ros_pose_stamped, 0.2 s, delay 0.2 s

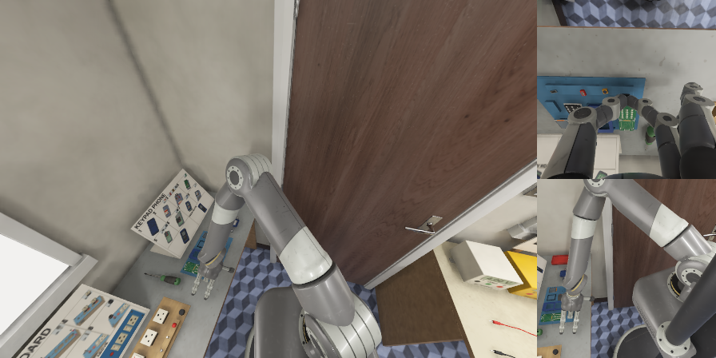R 333 419 52, 9 24 -97, -94 34 0, 0, tips 0 -10 176, 30 102 174, 0 9 178, -30 105 172. Base. Camera 21 153 1000, 70 -3 -71, -5 -100 0
pose: {position: {x: 0.3327, y: 0.4190, z: 0.0516}, orientation: {x: -0.571, y: 0.811, z: 0.074, w: 0.106}}
gripper: {position: 0.0000}
thumb: {thumb_x: 0.0000, thumb_y: -0.0104, thumb_z: 0.1756}
index: {index_x: 0.0303, index_y: 0.1015, index_z: 0.1742}
middle: {middle_x: 0.0000, middle_y: 0.0085, middle_z: 0.1781}
ring: {ring_x: -0.0303, ring_y: 0.1049, ring_z: 0.1723}
base: {forward: 0.0000, left: 0.0000, turn_left: 0.000}

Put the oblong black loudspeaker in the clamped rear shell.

pose: {position: {x: 0.3784, y: 0.4177, z: 0.0641}, orientation: {x: -0.570, y: 0.811, z: 0.074, w: 0.107}}
thumb: {thumb_x: 0.0000, thumb_y: -0.0041, thumb_z: 0.1728}
index: {index_x: 0.0303, index_y: 0.1075, index_z: 0.1700}
middle: {middle_x: 0.0000, middle_y: -0.0016, middle_z: 0.1734}
ring: {ring_x: -0.0303, ring_y: 0.1081, ring_z: 0.1702}
